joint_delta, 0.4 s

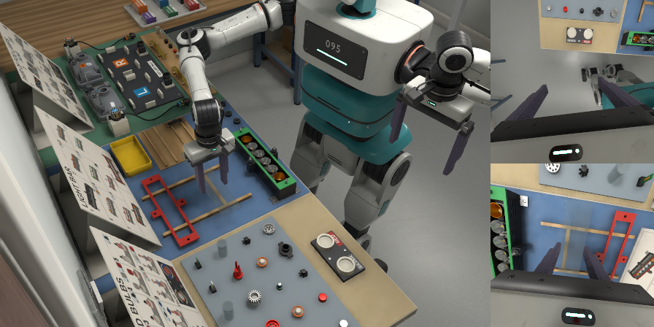R joints 78 24 -83 86 -101 90 -17, 501 -95 889, 1 1 -100, 98 -21 1, 58. L joints 170 82 -126 131 -52 115 -126, 241 339 1142, 0 0 -100, 0 -100 0, 128. Torso joints 381. Base. Camera 1039 650 1908, -46 -52 -72, -73 68 -2

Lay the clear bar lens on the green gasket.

R502531510745523553710490 B500500500
